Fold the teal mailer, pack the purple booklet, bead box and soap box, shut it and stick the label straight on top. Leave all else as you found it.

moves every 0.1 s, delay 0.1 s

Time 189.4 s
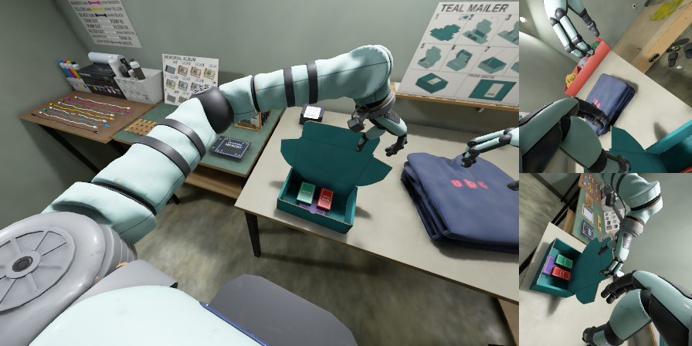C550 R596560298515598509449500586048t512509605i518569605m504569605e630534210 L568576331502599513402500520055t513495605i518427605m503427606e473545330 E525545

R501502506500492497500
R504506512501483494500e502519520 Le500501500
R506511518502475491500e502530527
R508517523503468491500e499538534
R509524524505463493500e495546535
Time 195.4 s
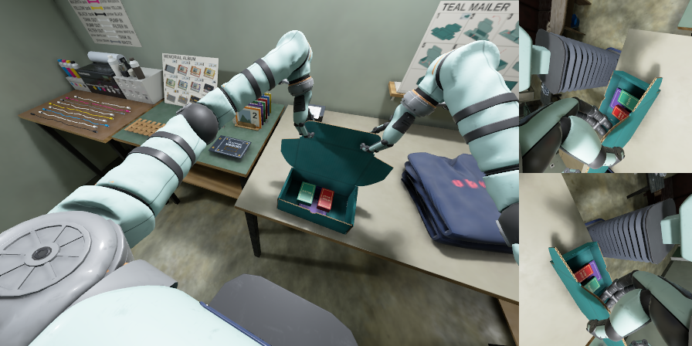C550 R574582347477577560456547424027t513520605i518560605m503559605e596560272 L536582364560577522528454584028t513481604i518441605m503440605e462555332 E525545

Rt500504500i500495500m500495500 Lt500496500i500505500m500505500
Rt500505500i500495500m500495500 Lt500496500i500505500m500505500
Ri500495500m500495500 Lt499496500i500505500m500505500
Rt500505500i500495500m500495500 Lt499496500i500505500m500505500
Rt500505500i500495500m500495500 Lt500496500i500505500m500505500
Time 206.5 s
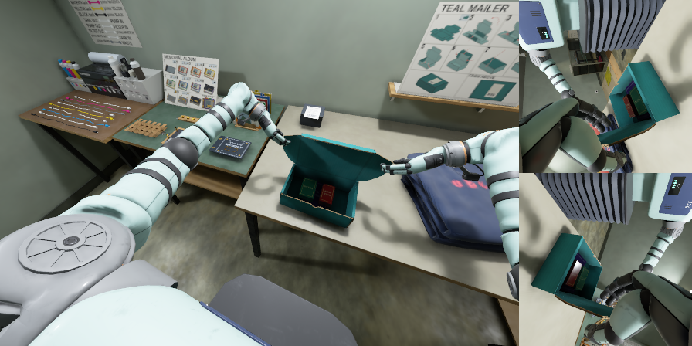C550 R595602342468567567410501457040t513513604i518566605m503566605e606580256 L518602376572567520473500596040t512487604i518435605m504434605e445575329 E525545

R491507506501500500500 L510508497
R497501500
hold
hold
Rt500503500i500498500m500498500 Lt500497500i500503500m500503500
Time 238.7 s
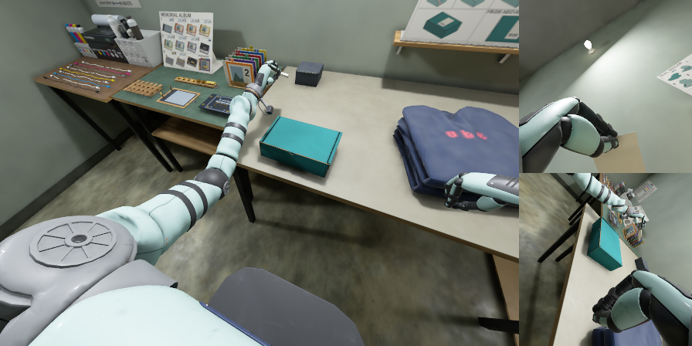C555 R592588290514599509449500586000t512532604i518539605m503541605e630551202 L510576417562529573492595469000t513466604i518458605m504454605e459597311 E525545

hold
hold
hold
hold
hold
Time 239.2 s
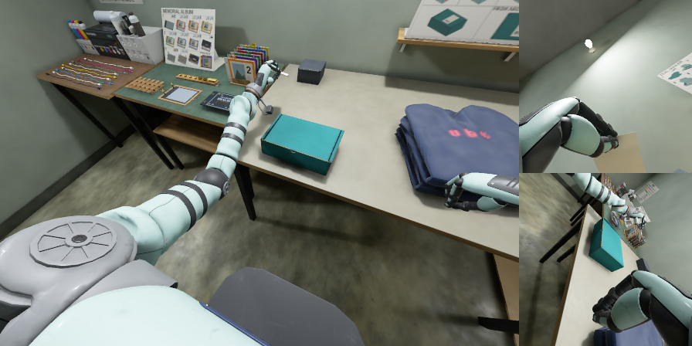C555 R592588289514599508449500586000t512532604i518539605m503541605e630551200 L510577416562529573492595468000t513466604i518458605m504454605e459597309 E525545

hold
hold
hold
hold
R498498501 L499498496
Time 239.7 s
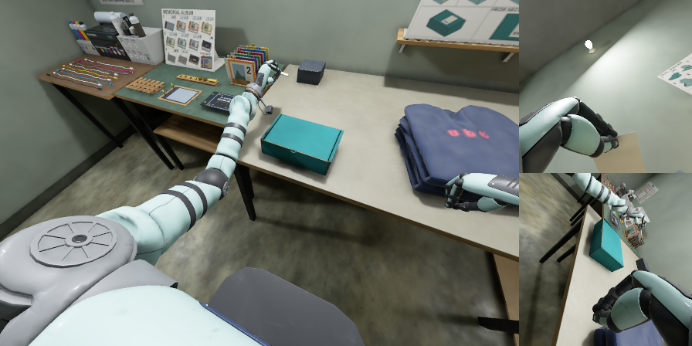C555 R592588289514599509449500586000t512532604i518540605m503541605e630551200 L510577417562529573492595469000t513466604i518458605m504454605e459597310 E525545

R494499512501498500500 L501499485498501499500
R488499525502496501500 L504501474496503498500
R484499536502495502500 L506503467496504498500
R481500542503495502500 L507502462496504497500t503495498i500504498
R479500544504494502500 L508502458495505497500e441493504
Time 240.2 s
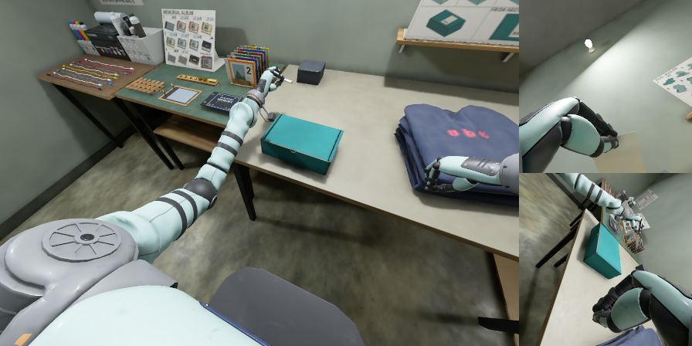C555 R586589302511599511444497583000t512533604i518540605m503541605e629558212 L513578405565532569493593464000t513466604i518458606m504454605e450603306 E525545

R480499544504494502500 L508503457495505497500i500505498e447485506
R480499545503494502500t501504499 L507505458494505497500i499505498e465490501
R481500544504494501500 L508503459494505497500e478497497
R481500544504494501500 L509504459494505498500
R481499544504494502500 L509503459495505497500
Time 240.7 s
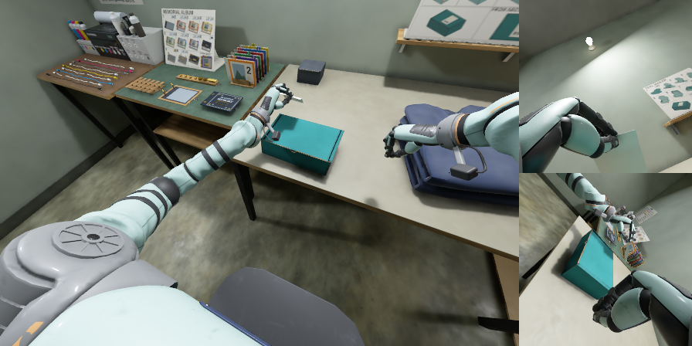C555 R575589327506598518435491575000t512533604i518540605m503541605e620566237 L518582382572535560495589454000t513466604i518458605m504454605e425599306 E525545

R481499545504494502500 L509503460495505497500
R482500543504495502500 L509503460495505497500
R484500538504496502500 L508503463495505498500
R487499530504496501500 L506503469496504498500
R492499516 L504500481
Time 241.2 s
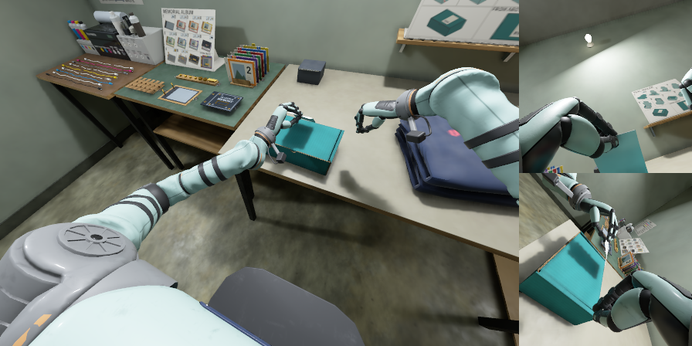C555 R566590349500598522428485568000t512533604i518540605m503541605e605568257 L522585362578536551496584446000t513466604i518458605m504454605e419600301 E525545

Lt501496499i500504498
R501498499 Lt501497499
Ri499499499 Li500504499m499500500
L501499500
R500499499 L505503506500498501500
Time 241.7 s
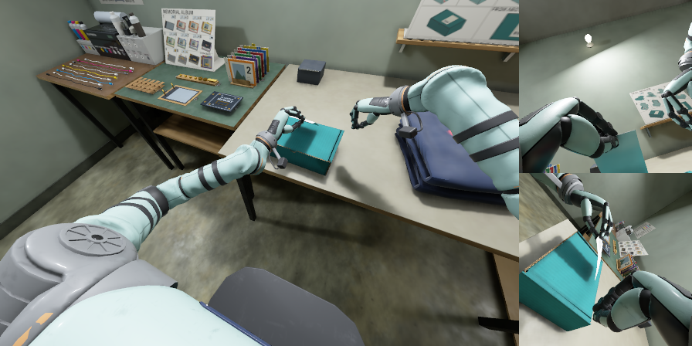C555 R564590354500597524427483566000t512533604i518540605m503541605e602567261 L524585358579536549496584445000t513466604i518458605m504454605e419601300 E525545

L508507510500495501500e517508499
L504508504e513511494
R498499500i500501500 L498508495
R489500507 L495510491
R478503514t501503499 L496510491501499500500
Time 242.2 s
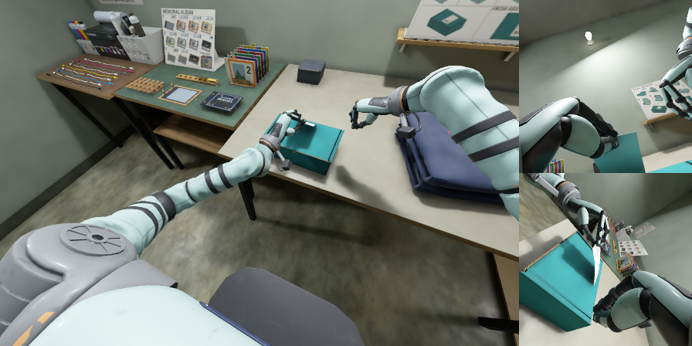C555 R563590354500597524427483566000t512533604i518539605m503541605e601568261 L525590359577537552497584445000t513467604i518458605m503453605e422605298 E525545

R471505520 L496511493
R468506522i501501500 L496511493501500499500
R468507522 L496511492
R468507521 L496511492
R471507518 L498511494501500499500
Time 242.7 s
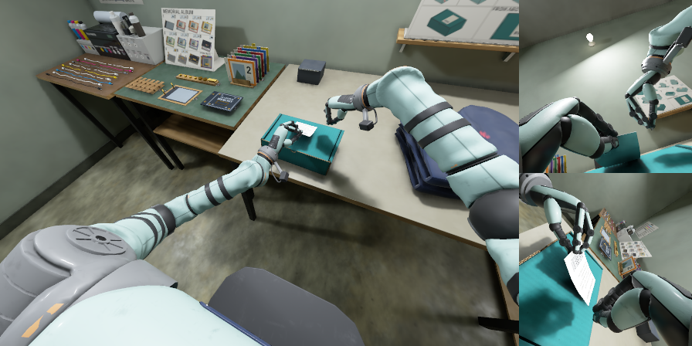C555 R549594365499597524427483566000t512533604i518539605m503541605e587566271 L523596356577536553498584446000t513467604i518458605m503453605e422610290 E525545

R473507515 L499510496502500499500
R475507513 L499506497
R479507510
R487504505
L501498499
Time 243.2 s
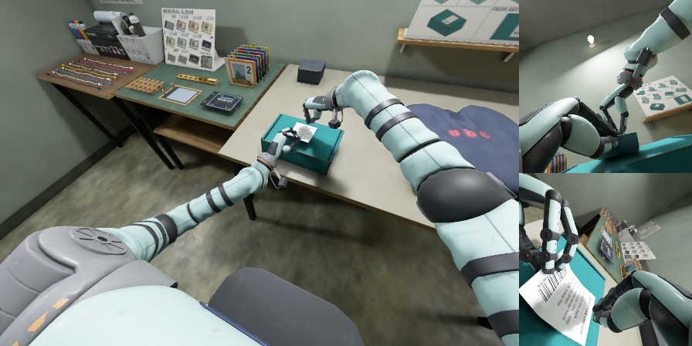C555 R534599374500597524427483566000t512533604i518539605m503541605e568562278 L522601354577534554499585447000t513467604i518458605m503453605e423614285 E525545

hold
hold
hold
hold
hold
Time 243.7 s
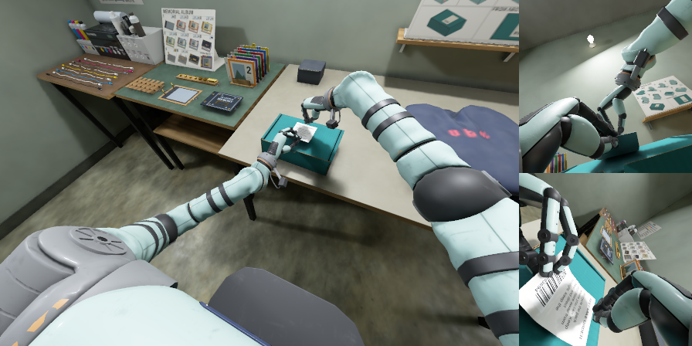C555 R533599375500597524427483566000t512533604i518539605m503541605e567562279 L522601354577534554499585447000t513467604i518458605m503453605e423614285 E525545

R501498497 L501498498
hold
hold
R500498497
hold
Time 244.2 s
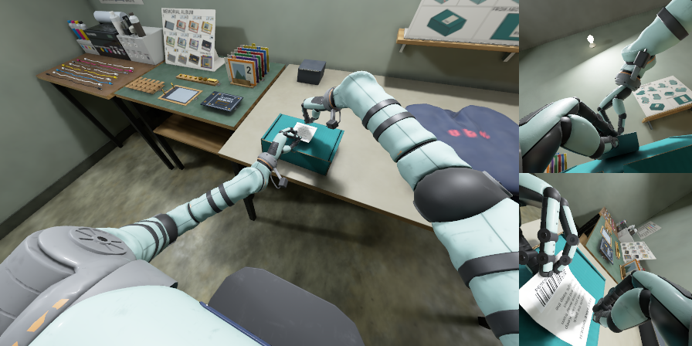C555 R533599374500597524427483566000t512533604i518539605m503541605e567562279 L522601354577534554499585447000t513467604i518458605m503453605e423614285 E525545

R500500497 Lt500497499
R500505498
R501508498
R501508497
R501509497
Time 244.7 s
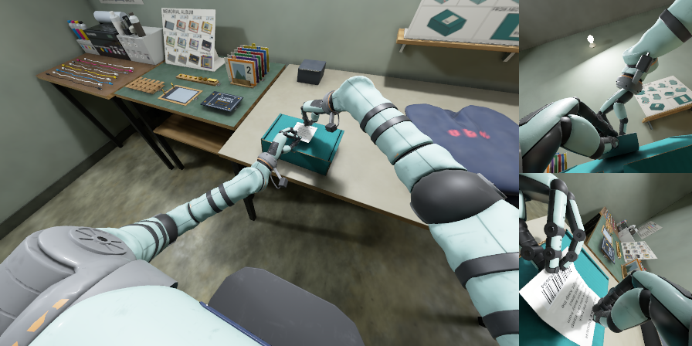C555 R533603374500597524427483566000t512533604i518540605m503541605e566563278 L522601354577534554499585447000t513467604i518459605m503453605e424614285 E525545

R500509497
R500506497i500501500
R500505498t502513495i499494497m500496498 Li499502499m501501499
Rt504522489i498487492m501492495
Rt505526485i498485490m501491494
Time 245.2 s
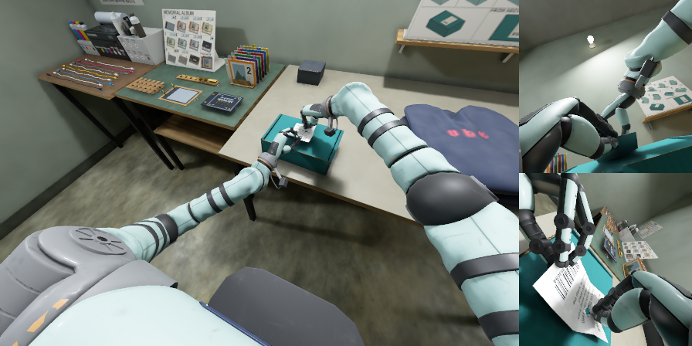C555 R533605375500597525427483566000t511535603i518538604m503540605e565565279 L523601355577534554499585448000t512467604i518459605m503454605e424614286 E525545

Rt505524486i498486491
Rt505522487 Lt500498500
Rt505522488i499488493 Lt500499500i500499500
Rt506522488 Lt500501500i500498501m500499501
Ri499487493 Li500497501m500497500
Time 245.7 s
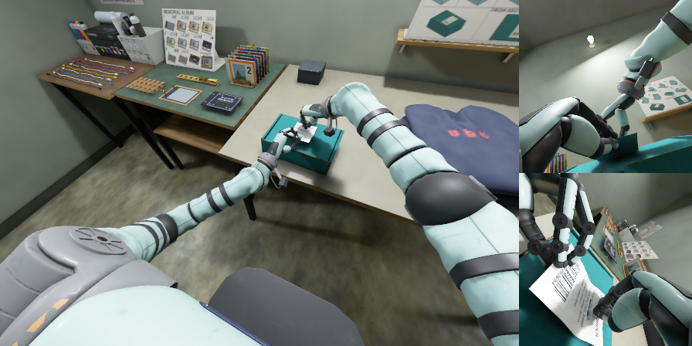C555 R533605375499597525427483566000t510539601i517536602m504542605e565565279 L523601355577534554499585448000t512469605i517460605m504454604e424614286 E525545

Lt500502499i500496501
Lt500503500i500496501m500496500
Rt504516492i500491495m500492496 Lt500509499i500487501m500491500
Rt503508497i501497499m499495498 Lt500513500i500484502m500491501
R503503498t502500500i502502502m499498500 Lt501512500i500486500
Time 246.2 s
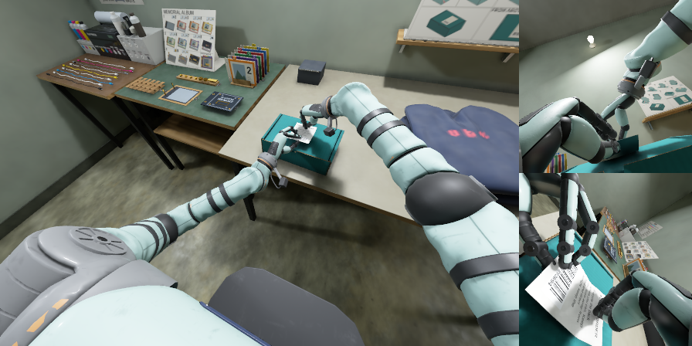C555 R533605375499597525427483566000t510539602i516536603m504542605e565565279 L523601355577534554499585447012t512475604i517453606m504447605e424614286 E525545

Rt502497501i503505502m499500500 Lt502510500
hold
Ri501504502 Lt503504500i501499499
Rt502504499i500500501m500497499 Lt504502500
Rt503515493i499493497m501493496 Lt504500500
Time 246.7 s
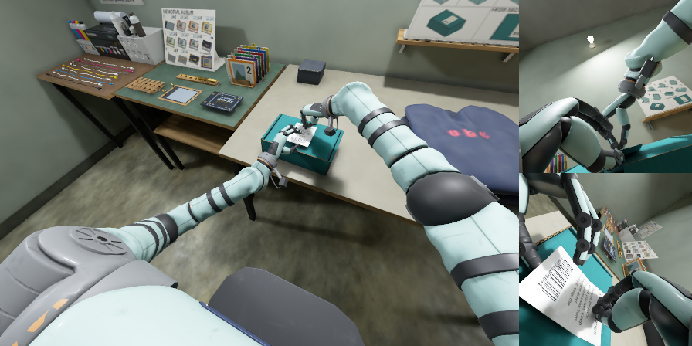C555 R533605375499597525427483566000t510536602i519537604m503543606e565565279 L523601355577534554499585448030t511485604i518443606m504442605e424614285 E525545

Rt505525486i498487492m501490494 Lt504499500
Lt501497500
Rt505521488i497490494 Lt499494501
Rt505520489i499490494m501490495
Rt506520489i499490494
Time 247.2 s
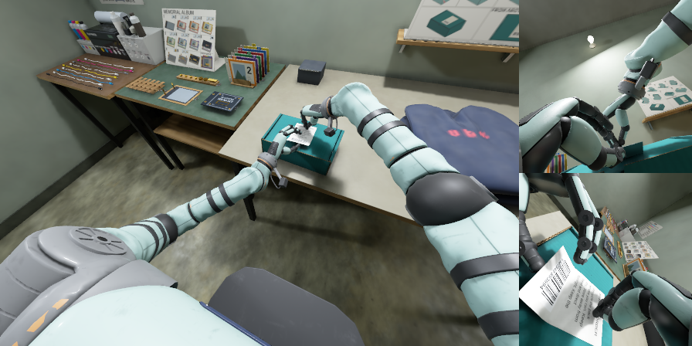C555 R533606375500597525427483566000t510541601i517533602m503543605e566565279 L523601355577534554499585448027t514482604i518443605m504442605e424614285 E525545

Rm501489494 L502499500t499498500
Ri500490494m498489494
Rt505513492i501494497m498491496 L501499500
Rt504505497i502499501m501495499
Rt503497500i503505502m502498500
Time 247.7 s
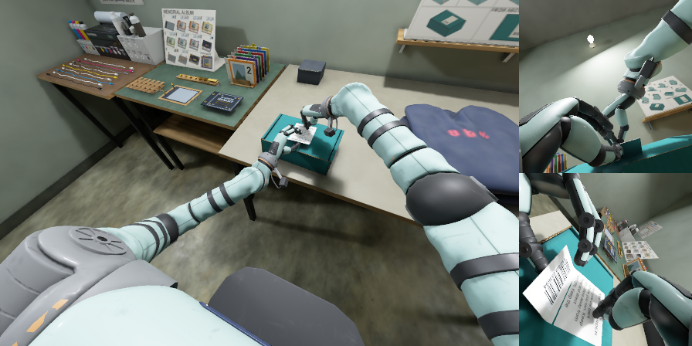C555 R534606375500597525427483566000t509542600i516532601m501543605e566565279 L523601355577534554499585447024t513479605i518443605m504442605e424614286 E525545

Rt502494502i504508504m501499501 L500498498
Rt501496501 L498498496
L496498493
Ri503505502 L496497491
Rt500497501 L496497491
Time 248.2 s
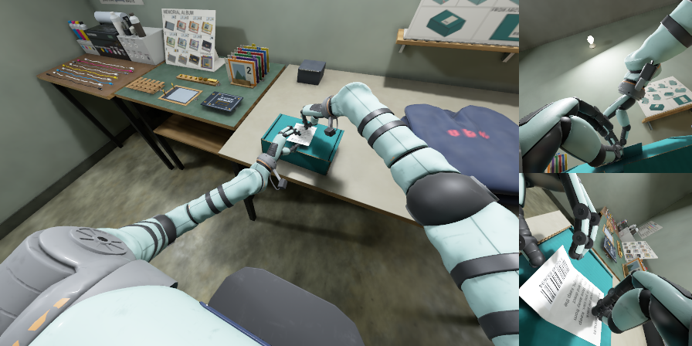C555 R534605375500597525427483566000t510539601i518535603m502543606e565565279 L522601353577534554499585448024t513479605i518443605m504442605e423614285 E525545

Ri503505502 L496497492
Rm501499500 L496497492e498502493
L498498495e500502494
Le501501499
Ri503505502
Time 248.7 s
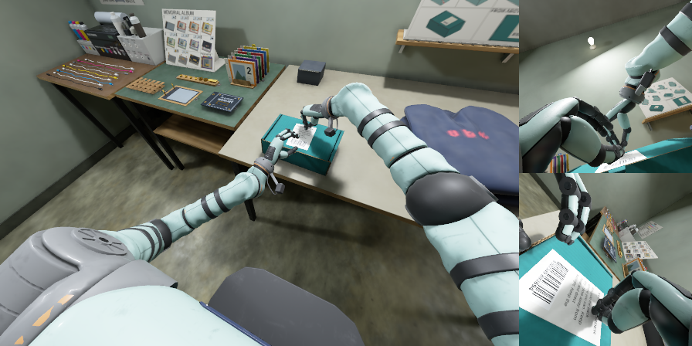C555 R534606375500597525427483566000t510538601i519535603m503543606e565565279 L520600350577534554499585448024t513479605i518443605m504442605e421615282 E525545

Rm500498499
Rt499497500
hold
Ri503506502 L500499499
L499498499
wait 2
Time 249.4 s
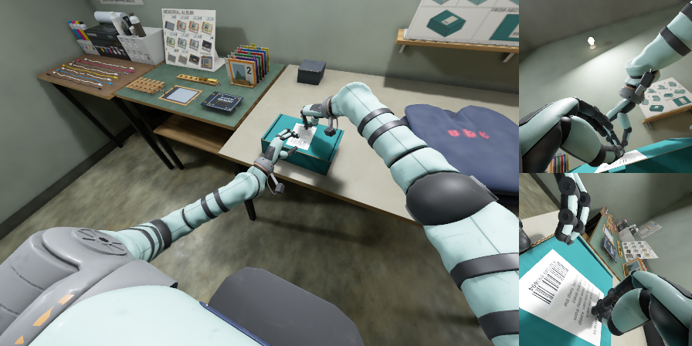C555 R534605375500597525427483566000t510538600i519535603m503542605e565565279 L520600349577534554499585447024t513479605i518443605m504442605e420615282 E525545

hold
L494496494
R500502497 L487493488
R497502492m501498500 L480490487501500500500
R494502486 L474486489
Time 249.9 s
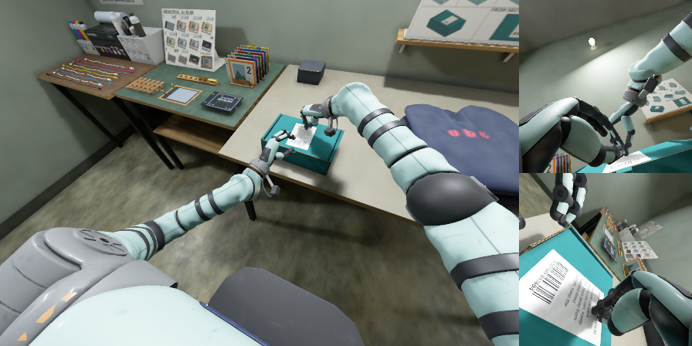C555 R533605375500597525427483566000t510537600i519535603m503542605e565565279 L517599347577534554499585447024t513479605i518443605m504442605e416614280 E525545

R493502483t499498501 L471484489
R492502483 L472485489501500499500
R492502483i503505502 L475486490
R493502484 L479489492
R493502484t499498500m500499499 L489493495501500500500
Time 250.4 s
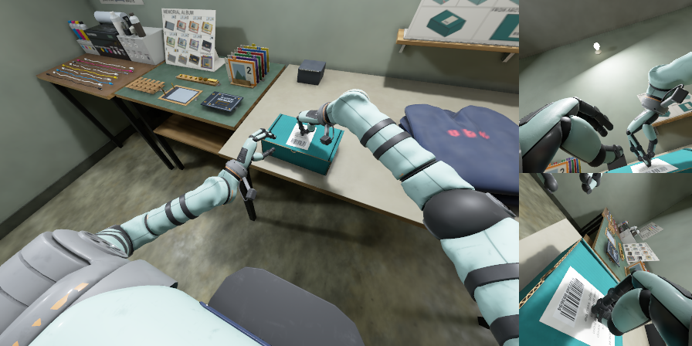C555 R529606367500597525427483566000t510536601i520537604m504542606e574571275 L500591341577533554500586448024t513479605i518443605m504442605e401607275 E525545

R493502484
R493502484e509504495
R493502484
R492502484i500502501
R493502485
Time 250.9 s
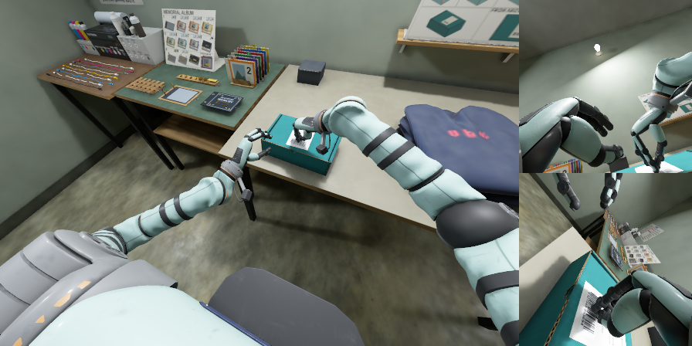C555 R526606360500597525427483566000t510536600i521538604m504542605e580574272 L499590340577533554499586449024t513479605i518443605m504442605e398606274 E525545

R496501490i499501501
R499500496
R500494498
R500488499500499500500
R500489499i500501500
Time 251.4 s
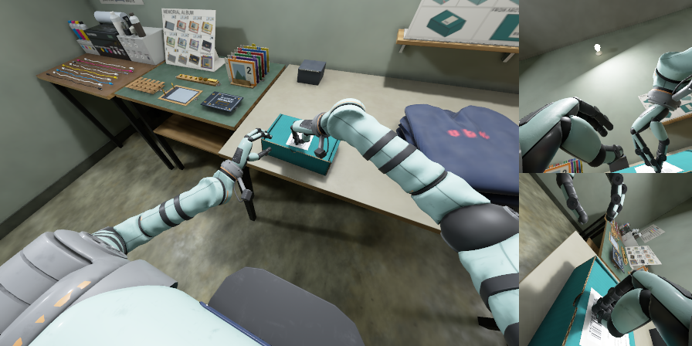C555 R524605356500597524427483566000t510535600i520538604m504542605e582575270 L499590340577533554500586449024t513479605i518443605m504442605e399606274 E525545

Rt499500500
hold
Rt499500501
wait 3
R501499499
Ri500501500
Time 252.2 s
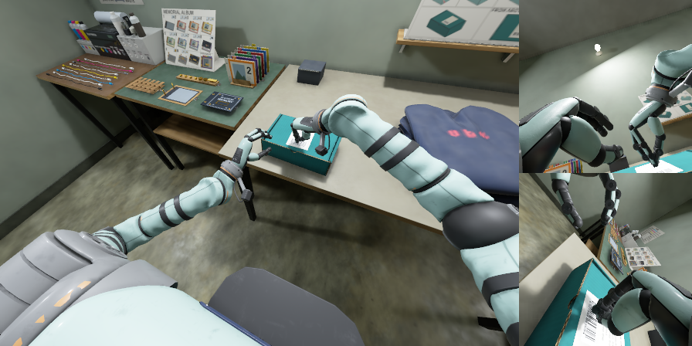C555 R524603356499597525426483565000t509536601i519537604m503542605e582574271 L499590340577533554500586449024t513479605i518443605m504442605e399606274 E525545

hold
hold
R507488493t499497500i500504501m500501500 L489491501t500505500i500494500m500495500
R516477488t499486502i502514504m500508501 L478483503t500511500i500489500m500489500
R523473481t499474502i502527504m500524502 L472479503t500513500i500487500m500487500e477479497
R528475474t501473501i501530502m500526500 L470478503e478479493
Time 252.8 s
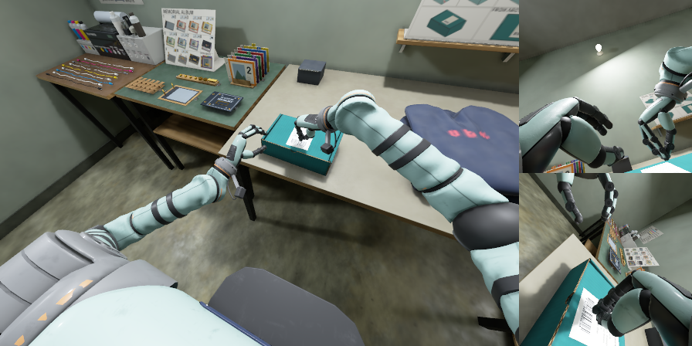C555 R527598354499597525426483566000t508532601i519539604m503544606e586572269 L494587341577533554499586449032t513483605i518438605m504438606e394601274 E525545

R532478469t502481500m500518499 L472479503
R534480467t502491500i498514498m500511498 L477482503
R534481467i499507498 L487489502
R534481467t501499501i499504499 L496495500t500501500
R535481467
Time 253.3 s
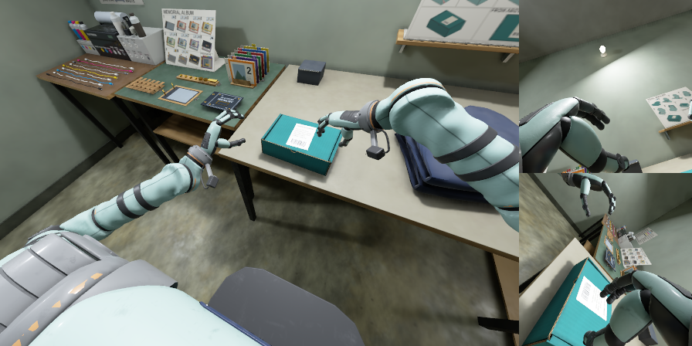C555 R544587338500597526427482565051t510506603i519570607m503570605e605569258 L480578343577533554499586449051t513492605i518429605m504429605e383590270 E525545

R534481468t501501500
R530484471t501501500
R524486476
R513492486t501500501
Rt501500501
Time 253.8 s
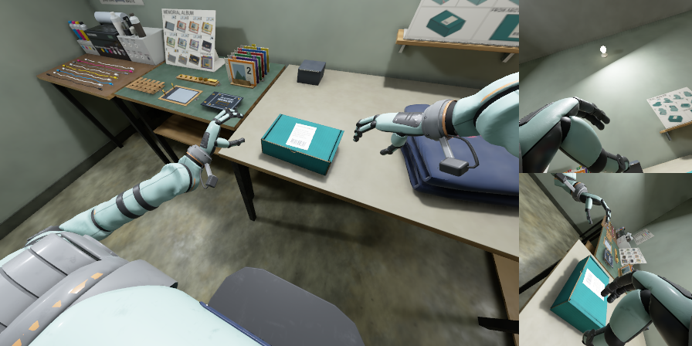C555 R561578323499597525426482565052t511507604i518571606m503571605e619563242 L480578343577533554499586449051t512493605i518429605m504429605e383591270 E525545

R500498499
Ri499500499
hold
hold
hold
hold
